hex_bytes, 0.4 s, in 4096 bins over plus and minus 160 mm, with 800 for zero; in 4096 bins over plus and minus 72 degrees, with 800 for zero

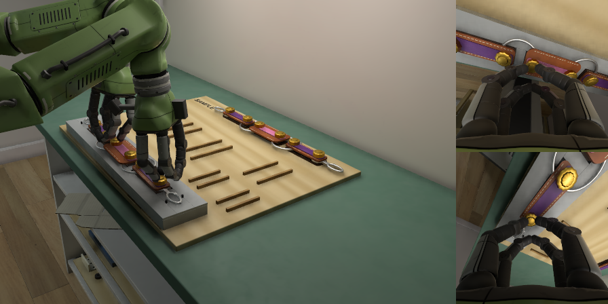R -100 373 690, 12 99 -3, 27 -1 96, 9, tips 17 -13 145, 18 12 146, -18 4 145, -18 -5 145. L -241 371 844, -13 98 -16, 78 0 -62, 9, tips 20 11 145, 18 -14 146, -18 -4 145, -18 5 145. Base. Camera 442, 1 43 90, 100 -2 0

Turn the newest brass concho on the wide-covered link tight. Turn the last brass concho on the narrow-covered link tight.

8087DA80082080790DFFF8008008008008008008008008008008008008057E47FF83D7FE911FFF800800800800800800800800800800800800800800800
